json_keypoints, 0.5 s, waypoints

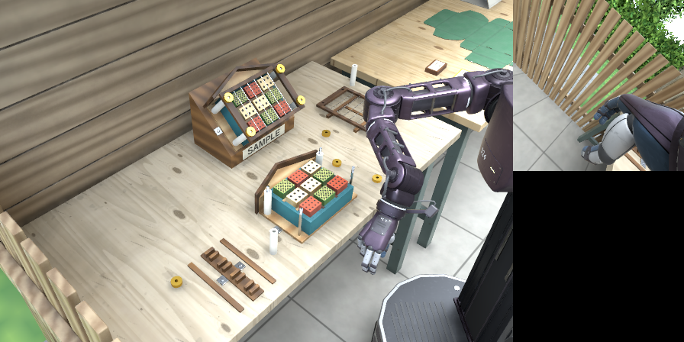R 432 225 152, -2 4 -100, 65 76 2, 44, tips 13 11 104, 20 67 105, 6 67 105, -8 34 55, -18 33 49. Base. Camera 718 924 1076, -1 -74 -67, -100 2 0
{"arm": {"points": [434.0, 221.1, 271.4, 411.2, 201.3, 151.0, 452.7, 249.5, 152.0], "thumb": [12.5, 11.2, 104.3], "index": [19.7, 67.4, 105.2], "middle": [5.7, 67.5, 105.2], "ring": [-7.9, 34.1, 55.1], "little": [-18.3, 33.0, 49.5]}, "base": [0.0, 0.0, 0.000]}

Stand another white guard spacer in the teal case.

{"arm": {"points": [592.9, 116.0, 265.6, 564.0, 104.2, 145.4, 621.9, 130.7, 145.8], "thumb": [12.6, 10.7, 104.6], "index": [19.7, 67.2, 105.2], "middle": [5.7, 67.6, 105.1], "ring": [-8.0, 34.0, 55.1], "little": [-18.0, 33.0, 48.7]}, "base": [-0.1, 0.0, 0.000]}
